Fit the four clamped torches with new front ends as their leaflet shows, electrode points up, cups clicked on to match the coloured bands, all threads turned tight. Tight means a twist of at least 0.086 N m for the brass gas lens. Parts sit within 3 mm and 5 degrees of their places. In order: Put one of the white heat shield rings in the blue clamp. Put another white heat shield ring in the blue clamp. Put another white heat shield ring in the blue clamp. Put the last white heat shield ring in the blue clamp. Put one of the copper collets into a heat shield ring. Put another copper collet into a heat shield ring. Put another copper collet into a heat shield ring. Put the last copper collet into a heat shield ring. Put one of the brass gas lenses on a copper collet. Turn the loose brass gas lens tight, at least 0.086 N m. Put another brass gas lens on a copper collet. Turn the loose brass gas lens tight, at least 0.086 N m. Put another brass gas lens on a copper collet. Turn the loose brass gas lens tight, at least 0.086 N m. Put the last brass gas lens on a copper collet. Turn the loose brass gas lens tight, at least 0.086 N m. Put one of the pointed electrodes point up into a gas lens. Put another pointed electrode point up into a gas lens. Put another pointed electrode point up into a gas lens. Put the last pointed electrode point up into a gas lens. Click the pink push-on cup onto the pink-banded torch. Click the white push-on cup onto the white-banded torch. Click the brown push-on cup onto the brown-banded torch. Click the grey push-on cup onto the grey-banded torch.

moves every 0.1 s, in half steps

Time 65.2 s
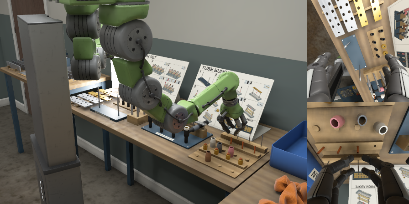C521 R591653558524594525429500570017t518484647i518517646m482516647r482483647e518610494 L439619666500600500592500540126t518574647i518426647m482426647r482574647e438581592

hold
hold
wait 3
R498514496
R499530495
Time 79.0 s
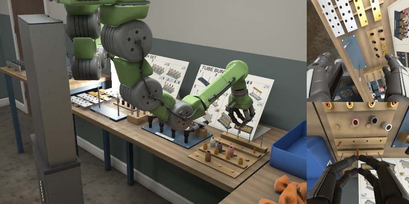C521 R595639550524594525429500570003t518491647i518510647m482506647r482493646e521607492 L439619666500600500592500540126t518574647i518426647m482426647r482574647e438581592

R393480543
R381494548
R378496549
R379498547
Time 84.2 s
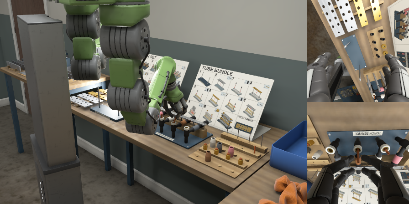C521 R530644579523594524429500570016t518484647i518516647m482516647r482484646e494614495 L439619666500600500592500540126t518574647i518426647m482426647r482574647e438581592

R506496506486500512500
R508494510483500518500
R509496508482500519500
R509494508482500519500
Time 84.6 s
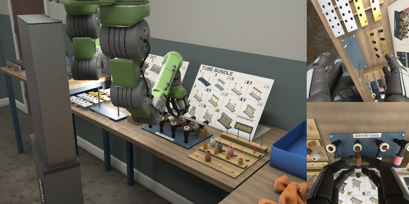C521 R532643581512599512429500570016t518484647i518516647m482516647r482484646e499609504 L439620666500600500592500540126t518574647i518426647m482426647r482574647e438581592

R508494507483500518500
R508494507483500518500
R509494505483500518500
R509494505483500518500
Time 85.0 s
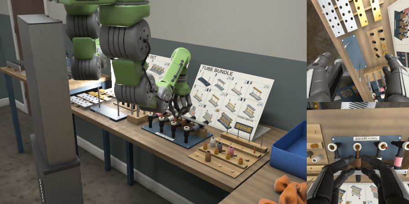C521 R533642582499600499429500570016t518484647i518516647m482516647r482484646e504601513 L439619666500600500592500540126t518574647i518426647m482426647r482574647e438581592

R509496505484500516500
R503496502489500510500
R500498500495500504500
R498498496
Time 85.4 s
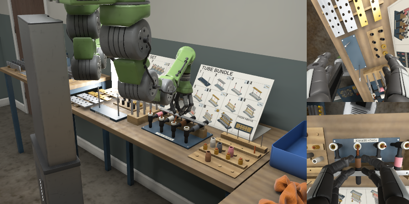C521 R534642583493599492429500570016t518484647i518516647m482516647r482484646e508596518 L439620666500600500592500540126t518574647i518426647m482426647r482574647e438581592

hold
hold
hold
hold
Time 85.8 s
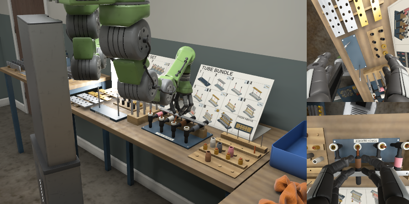C521 R534642583493599492429500570016t518484647i518516647m482516647r482484646e508596518 L439619666500600500592500540126t518574647i518426647m482426647r482574647e438581592

R498506496
R495514492
R492520490
R492518490
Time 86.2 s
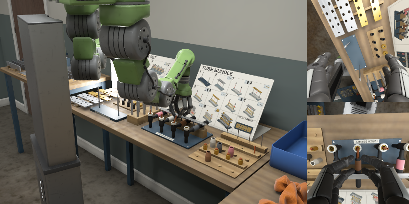C521 R533645582493599492429500570016t518484647i518516647m482516647r482484646e507597517 L439620666500600500592500540126t518574647i518426647m482426647r482574647e438581592

R495512492
hold
hold
Rt500504500i500497500m500497500r500502500
Rt500506500i500495500m500495500r500505500
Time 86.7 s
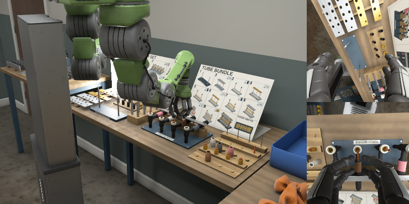C521 R533646582493599492429500570015t518485647i518516647m482516647r482484646e507598517 L439620666500600500592500540126t518574647i518426647m482426647r482574647e438581592

Rt500506500i500495500m500495500
Rt500506500i500495500m500495500r500505500
Rt500506500i500495500m500495500r500505500
Rt500505500i500495500m500495500r500505500
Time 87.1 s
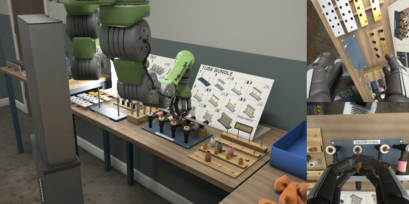C521 R533646582493599492429500570003t518492647i518511647m482510647r482490647e507598517 L439619666500600500592500540126t518574647i518426647m482426647r482574647e438581592

Rt500500499i500500499m500495500r500505500
Rt500504498i500496498m500498499r500501499
Rt500506497i500493497m500497498r500503498
Rt500506498
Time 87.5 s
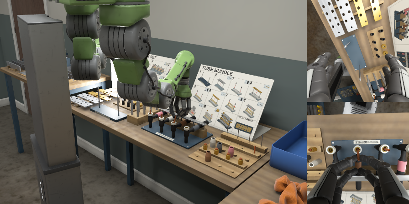C521 R533646582493599492429500570002t518493647i518511647m482507646r482493646e507598517 L439620666500600500592500540126t518574647i518426647m482426647r482574647e438581592

Rt500504499
Rr500502499
hold
R499496497
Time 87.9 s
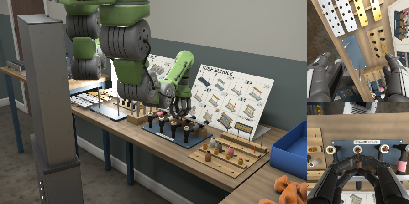C521 R533646582493599492429500570002t518493647i518511647m482507646r482493646e507598517 L439619666500600500592500540126t518574647i518426647m482426647r482574647e438581592

R502490501
R505484503
R505480503
R503480502504500498500
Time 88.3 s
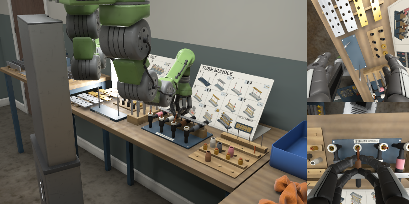C521 R534644583493599492428500570002t518493648i518511647m482507646r482493646e508597518 L439620666500600500592500540126t518574647i518426647m482426647r482574647e438581592

R499482497509500493500
R495488492513500487500
R491490488516500484500
R491490488516500484500
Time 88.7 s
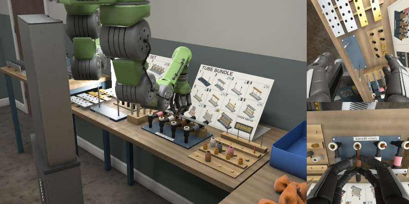C521 R533641582500600500428500570002t518493648i518511647m482507646r482493646e504601514 L439619666500600500592500540126t518574647i518426647m482426647r482574647e438581592

R491492488516500484500
R490494489516500484500
R490494489516500484500
R491492488516500484500
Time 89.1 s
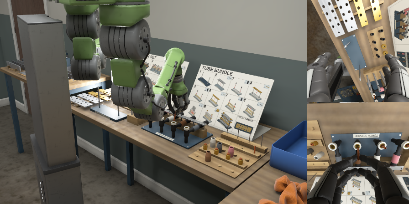C521 R532640581512599512429500570002t518493648i518511647m482507646r482493646e500607506 L439619666500600500592500540126t518574647i518426647m482426647r482574647e438581592

R489492487516500484500
R489494487516500484500
R491494488516500484500
R491494488516500484500
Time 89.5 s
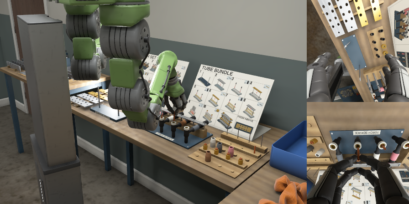C521 R530638579523595523429500570002t518493648i518511647m482507646r482493646e495612498 L439619666500600500592500540126t518574647i518426647m482426647r482574647e438581592

R489494487516500484500
R491494488514500485500
R493496491510500492500
hold
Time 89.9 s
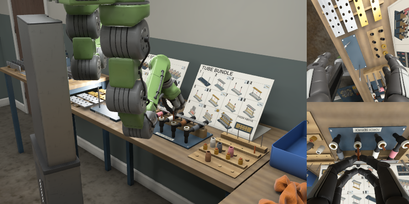C521 R529637578531589532428500570002t518493648i518511647m482507646r482493646e491616491 L439619666500600500592500540126t518574647i518426647m482426647r482574647e438581592

R499500497
hold
hold
hold
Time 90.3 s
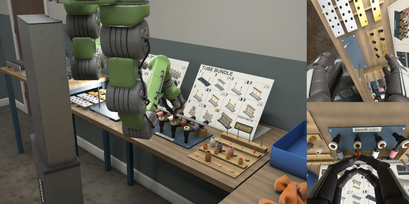C521 R529637578531589533428499570002t518493648i518511647m482507646r482493646e491616490 L439620666500600500592500540126t518574647i518426647m482426647r482574647e438581592

hold
R500506496
R500512496
R500516496
R500514496499500502500
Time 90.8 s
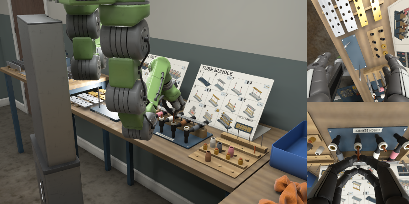C521 R529640577531589532429500570002t518493648i518511647m482507646r482493646e491617490 L439619666500600500592500540126t518574647i518426647m482426647r482574647e438581592

R499518497
R499520497500500500500t500505497i500494498
R499524497
R499522497
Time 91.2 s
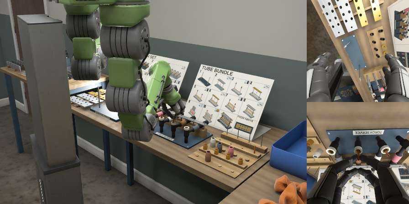C521 R529644577531590532429500570002t518493647i518511647m482507646r482493646e491617488 L439619666500600500592500540126t518574647i518426647m482426647r482574647e438581592

R499514497
hold
R499500497
hold
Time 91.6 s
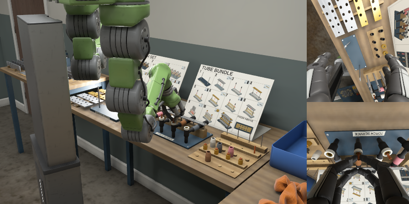C521 R529646577531590532429500570002t518493647i518511647m482507646r482493646e491618488 L439619666500600500592500540126t518574647i518426647m482426647r482574647e438581592

Rt500503499i500495498m500498499
Rt500501500i500498500m500499500r500501500
Rt500499500i500501500m500501500r500499500
Rt500499500m500502500r500498500
